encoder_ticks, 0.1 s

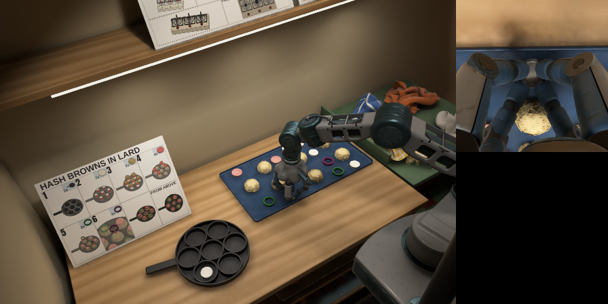R joints 79 -117 60 58 0 62 -7, 499 153 29, 0 0 -100, 71 70 0, 16, tips 0 -17 158, 18 0 158, 0 18 158, -18 0 158. Torso joints 578. Base. Camera -227 685 1024, 69 -30 -66, -47 -88 -9
2946,720,2727,2706,2047,2757,1969,16,0,-17,158,18,0,158,0,18,158,-18,0,158,578,0,0,2048

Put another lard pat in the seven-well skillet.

2946,720,2721,2708,2047,2762,1969,2,0,-11,154,9,0,153,0,9,153,-10,0,153,578,0,0,2048
